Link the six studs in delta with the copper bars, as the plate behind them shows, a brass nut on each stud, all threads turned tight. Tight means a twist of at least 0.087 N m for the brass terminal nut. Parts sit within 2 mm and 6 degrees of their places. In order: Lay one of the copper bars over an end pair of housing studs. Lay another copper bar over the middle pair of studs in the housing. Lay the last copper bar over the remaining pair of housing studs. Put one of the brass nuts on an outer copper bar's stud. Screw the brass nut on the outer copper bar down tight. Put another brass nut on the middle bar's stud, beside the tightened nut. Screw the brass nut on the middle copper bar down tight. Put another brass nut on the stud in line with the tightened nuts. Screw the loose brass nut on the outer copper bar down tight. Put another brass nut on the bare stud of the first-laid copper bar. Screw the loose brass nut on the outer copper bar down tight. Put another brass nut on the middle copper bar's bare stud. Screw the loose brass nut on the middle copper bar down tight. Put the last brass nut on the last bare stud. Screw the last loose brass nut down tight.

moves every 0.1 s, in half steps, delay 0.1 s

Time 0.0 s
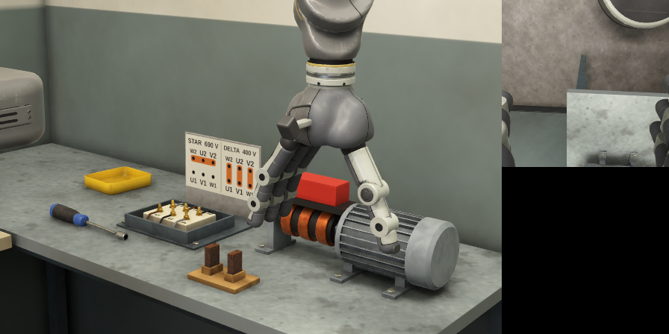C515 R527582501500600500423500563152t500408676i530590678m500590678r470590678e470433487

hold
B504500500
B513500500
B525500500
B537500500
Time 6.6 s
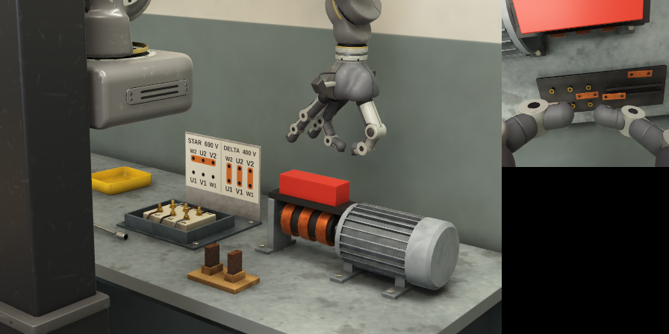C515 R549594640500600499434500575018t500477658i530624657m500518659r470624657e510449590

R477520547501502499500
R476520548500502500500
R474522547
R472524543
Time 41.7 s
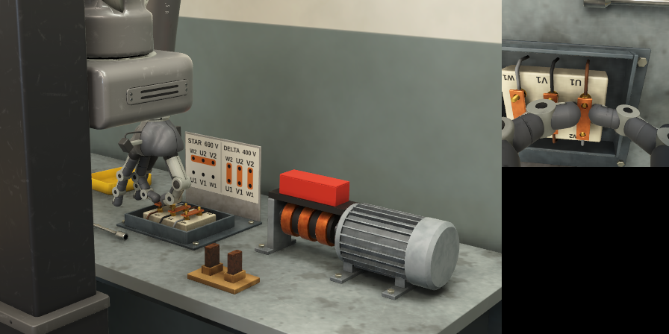C515 R456627662504600496423506563007t500483658i530600674m500514660r470600673e468468627

R500500500
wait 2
R500502500
R500504500
R500506500
R500506500t500503498m500496498
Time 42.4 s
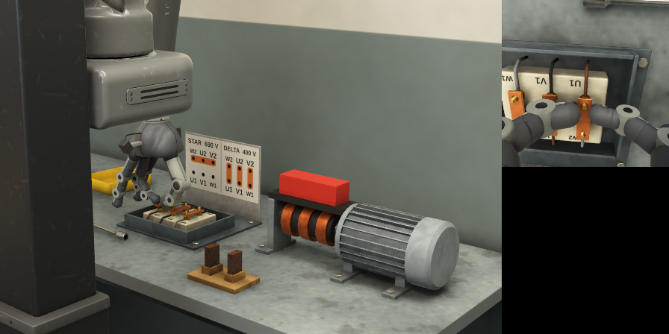C515 R456628662504600496423506563007t500483658i530600674m500514660r470600673e468468628

Rt500501499m500499499
Rt500499500m500501500
Rt500497500m500502500
Rm500503500
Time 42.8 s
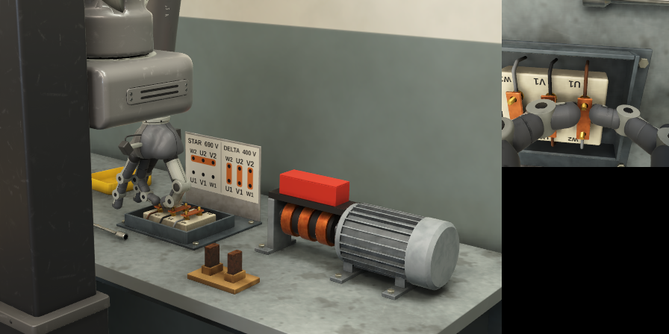C515 R456629662504600496423506563008t500483658i530600674m500514660r470600673e467469628

Rt500498500i500511494r500511494
Ri500516490r500518489
Ri500515490
hold
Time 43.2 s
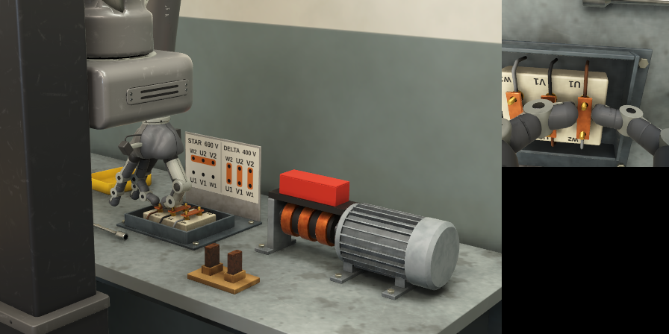C515 R456629662504600496423506563013t500480658i530612667m500517660r470613666e467469628

Ri500506495r500505496
Ri500504497
R501494499
R506472497
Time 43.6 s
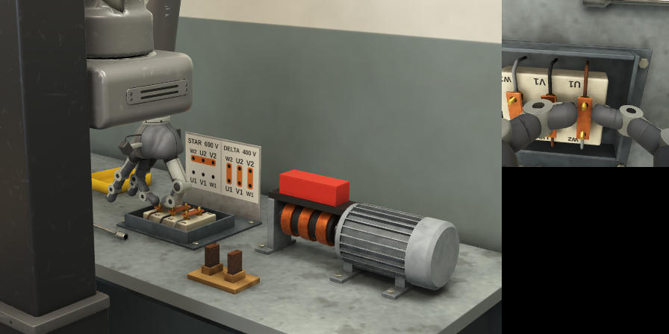C515 R456628662504600496423506563013t500480658i530620661m500517660r470620661e468469628

R512446492i500502498r500502498
R528426484i500503497r500503497
R545420474t500501500i500504497r500504497
R562424467499502501500
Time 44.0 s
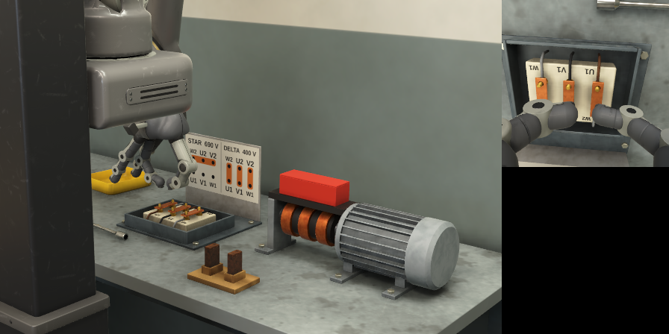C515 R460616659504600496423506563013t500480658i530622659m500517660r470622659e470460622

R573432464i500501499
R580444462
R584452463500500500500i500501499
R590460466501500501500i500503497
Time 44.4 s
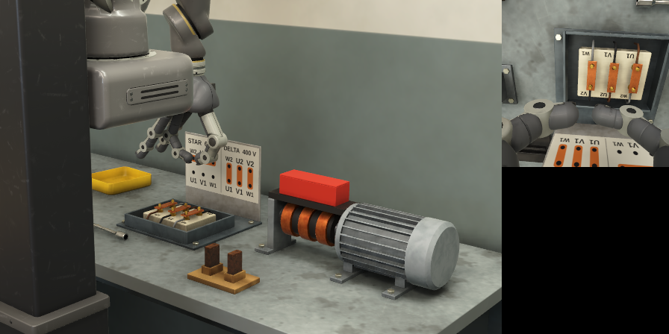C515 R477601651504600496423505563012t500481658i530621660m500517660r470624657e481446609

R593466465
R597474467i500504496
R599480471500502503500
R599488474
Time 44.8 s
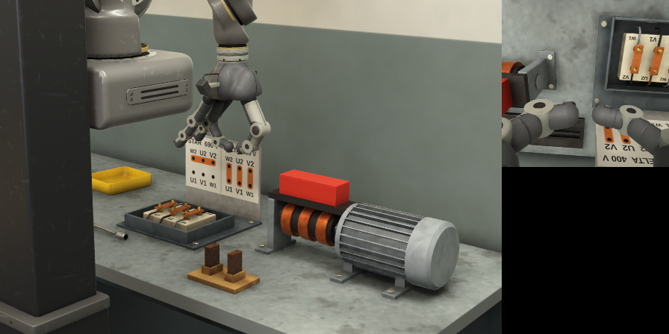C515 R497594643502600497423504563012t500481658i530621660m500517660r470624657e492440596

R603494475
R601500478501500501500
R602504482
R604512483
